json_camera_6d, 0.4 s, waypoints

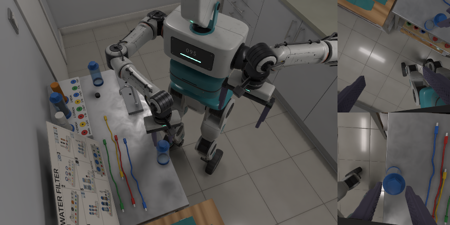R -25 116 1072, -1 59 81, -96 22 -16, 52. L 243 6 899, 0 58 81, -84 -45 32, 128. Base. Camera 1962, 0 -58 -81
{"right": {"position": [-0.025, 0.116, 1.072], "rotation": [0.271, 0.781, -0.563, -0.962, 0.217, -0.163], "gripper": 0.052}, "left": {"position": [0.243, 0.006, 0.899], "rotation": [-0.548, 0.679, -0.489, -0.836, -0.446, 0.319], "gripper": 0.128}, "base": [0.000, 0.000, 0.000]}

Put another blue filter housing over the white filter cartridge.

{"right": {"position": [-0.026, 0.133, 1.095], "rotation": [0.272, 0.780, -0.563, -0.962, 0.218, -0.163], "gripper": 0.052}, "left": {"position": [0.243, 0.006, 0.899], "rotation": [-0.548, 0.679, -0.489, -0.837, -0.445, 0.319], "gripper": 0.128}, "base": [0.000, 0.000, 0.000]}
